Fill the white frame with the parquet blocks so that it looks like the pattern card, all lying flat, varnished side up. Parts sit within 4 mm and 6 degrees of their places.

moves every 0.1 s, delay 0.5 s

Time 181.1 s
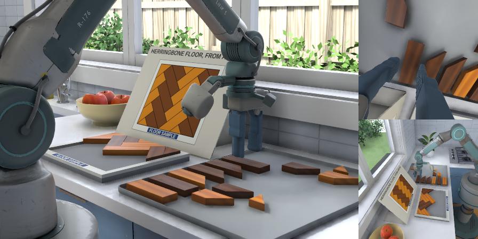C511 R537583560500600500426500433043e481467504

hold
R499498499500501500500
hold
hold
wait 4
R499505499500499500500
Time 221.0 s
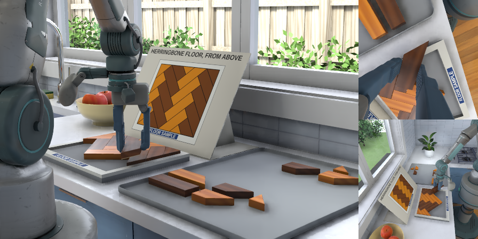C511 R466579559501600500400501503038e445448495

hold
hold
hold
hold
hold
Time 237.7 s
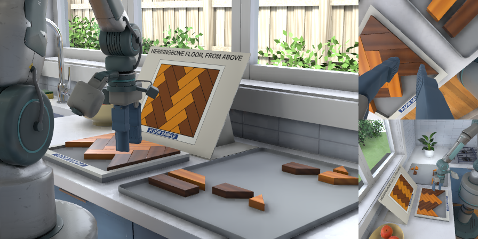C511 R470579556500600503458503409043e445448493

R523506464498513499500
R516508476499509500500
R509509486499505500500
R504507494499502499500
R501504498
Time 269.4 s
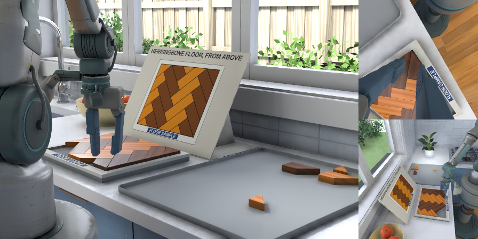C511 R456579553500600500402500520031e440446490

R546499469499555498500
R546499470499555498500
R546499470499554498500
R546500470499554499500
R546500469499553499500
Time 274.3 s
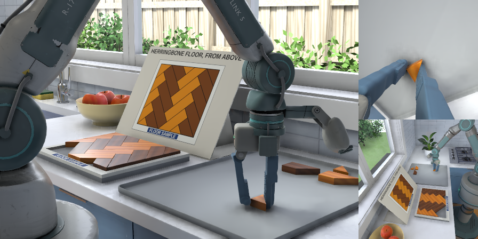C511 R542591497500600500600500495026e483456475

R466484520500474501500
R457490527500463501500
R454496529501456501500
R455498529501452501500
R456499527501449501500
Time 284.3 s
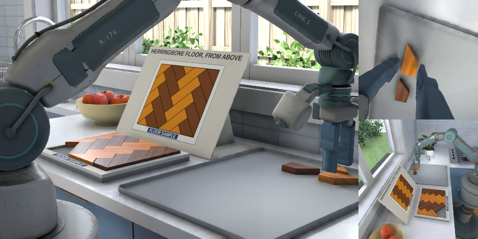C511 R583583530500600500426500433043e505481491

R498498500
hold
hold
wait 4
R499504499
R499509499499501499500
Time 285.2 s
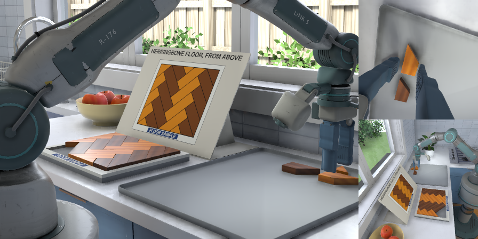C511 R583583531500600500426500433043e505481491

R499514498
R498513499
R497507498
R496501497
R497500497
R498503499
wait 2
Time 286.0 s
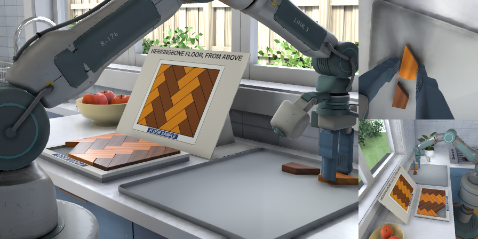C511 R582588530500600499425500434043e506482492

hold
R499499499
hold
hold
hold
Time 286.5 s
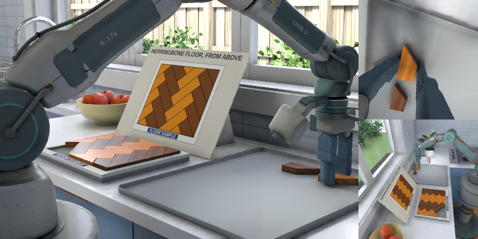C511 R582590530501600500425500434044e506482492

R499499500500500500491
hold
hold
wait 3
R499493499
R499483499
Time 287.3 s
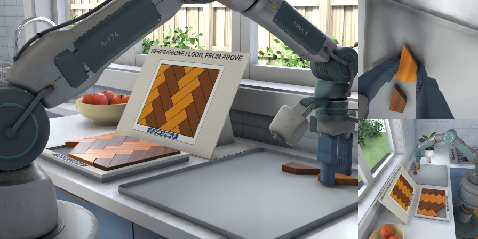C511 R582590530500600499425500434039e506483492

R495475501
R489474504
R477479511500503500500
R462485518500508500500
R450491523500513500500
R445495525500517500500
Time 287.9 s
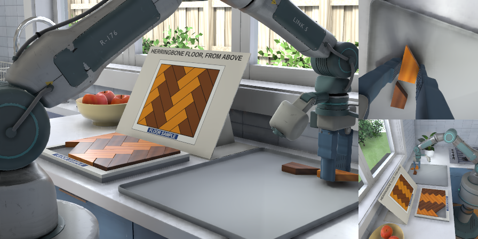C511 R582586530500600499425500434038e505481492

R446498525500520501500
R447499525500522501500
R448499524500523501500
R448498523501524501500
R449498523501525501500
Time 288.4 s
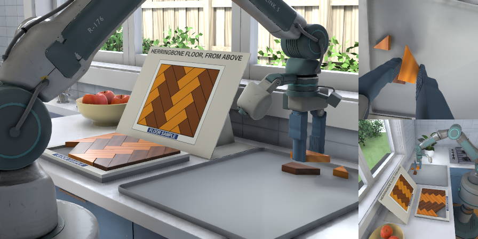C511 R565579538501600500417501444038e495471493

R451498522501526501500
R452498522500527501500
R452498522500527500500
R452499521500527500500
R453499521501527500500
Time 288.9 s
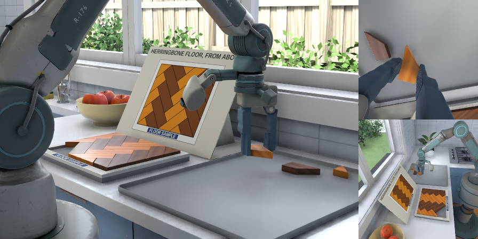C511 R538579551501600499402501482038e480463498

R454498521501527501500
R454498521501527501500
R454498521501527500500
R454498521501527500500
R453499520500527500500
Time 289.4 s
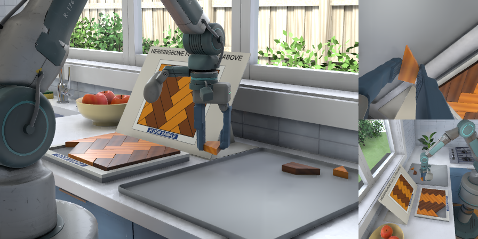C511 R513579563501600499405501530038e468459502

R453499520500526501500
R452499521501525500500
R452498522501525500500
R450498523501525500500
R450498523501524501500
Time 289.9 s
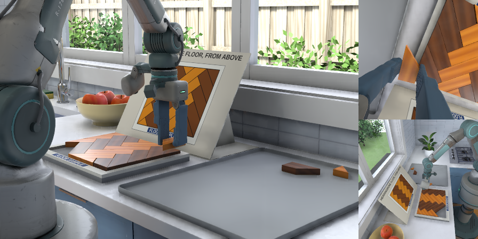C511 R487579575501600499433501575038e455457507

R449499523501522500500
R448499523500520500500
R446499525500518500500
R445499525501517501500
R448499523501513501500
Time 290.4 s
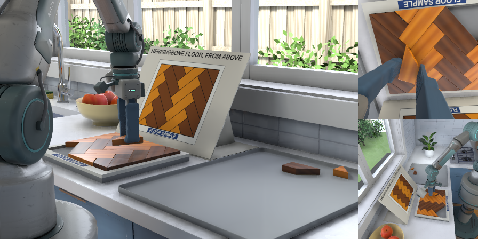C511 R462579587501600500472500596038e445458513

R454501520501508501500
R466503515
R478505509500499500500
R488505505
R494504502
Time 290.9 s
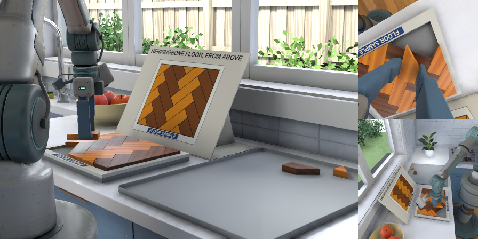C511 R437579599500600500502500600038e435462519

hold
hold
R500499498
hold
hold
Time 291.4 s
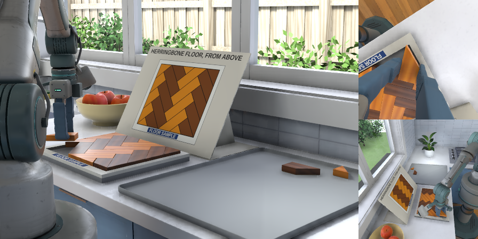C511 R424581606501600499505501600038e428467525

hold
hold
R500498497
hold
hold
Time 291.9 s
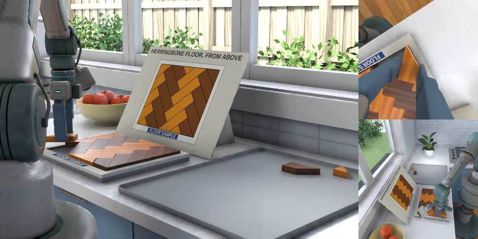C511 R424582606500600500505500600038e428467525

hold
R500499499
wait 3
R501500499502500501500
R501502499
R501503499502500500500
R500503499
R501502499
R502500500
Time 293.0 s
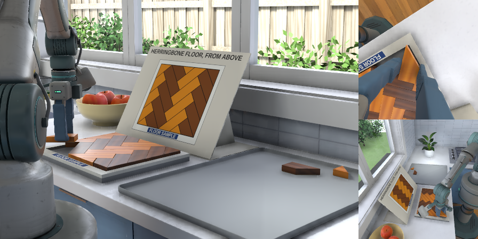C511 R424582605500600500505500600038e428467525

hold
hold
hold
hold
hold
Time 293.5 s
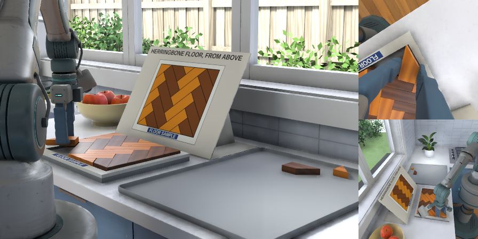C511 R425584605500600502505498600038e428467525

hold
hold
R500499499500500500510
R500499499500500500505
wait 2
R499498499
hold
R500498500
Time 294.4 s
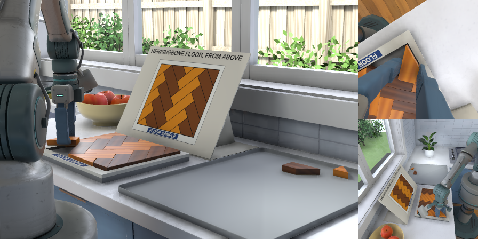C511 R425584606500600502505498600038e429468525

R500498500
hold
hold
hold
R507489495500499500500
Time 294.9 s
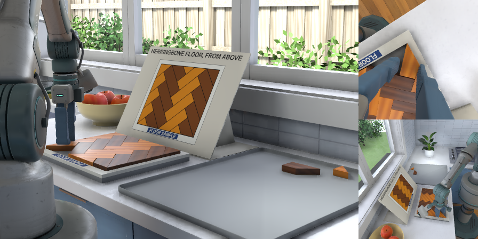C511 R425584606500600502505498600043e428468525

R518482491500498500500
R534482485501493500500
R546490479500488500500
R553495477500483500500
R555498476500479500500
R554499477500476499500
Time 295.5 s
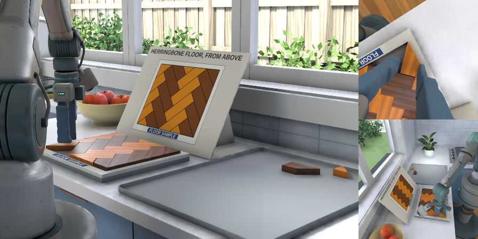C511 R427582606500600502504498600043e429467525

R552498477499474499500
R550498478499472499500
R549499478500471499500
R548499479500471499500
R547498479500471499500
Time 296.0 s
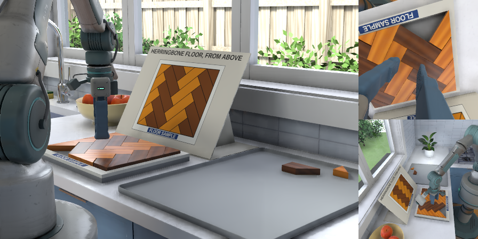C511 R452578595499600502477497597043e440461517

R547498480500470499500
R546498479500470499500
R546499480500469499500
R546499480500469499500
R546499480499469499500
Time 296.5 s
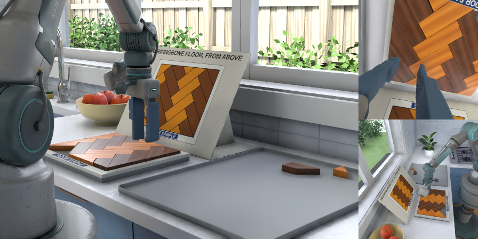C511 R478578585499600502432498574043e451459512

R546498479499470499500
R547499479500470499500
R548499479500470499500
R549499479500470499500
R550499478499471499500
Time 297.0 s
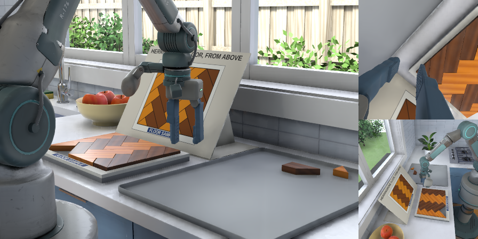C511 R502578575499600502404499527043e461459507

R552499477499473499500
R554498477500474499500
R555499476500476499500
R555500475500479499500
R550502478500486499500
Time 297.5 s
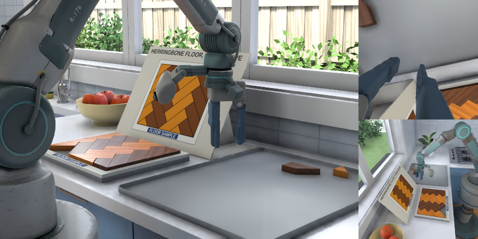C511 R527578565499600501403500474043e473462504

R541504482500492499500
R528507488
R516509492499500499500
R506507497
R501504499
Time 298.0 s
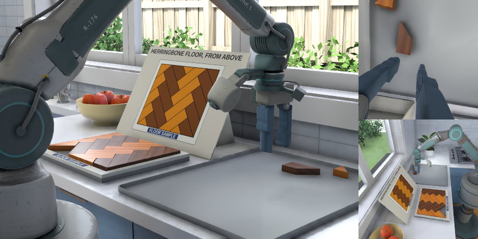C511 R555578553499600501423500436043e488470501

hold
R499499499
hold
hold
hold
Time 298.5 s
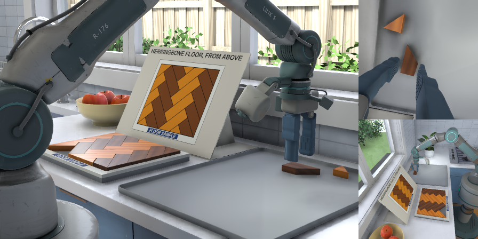C511 R566582549500600500426499433043e496476500

hold
hold
R498499500
hold
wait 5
R500504499500501500500
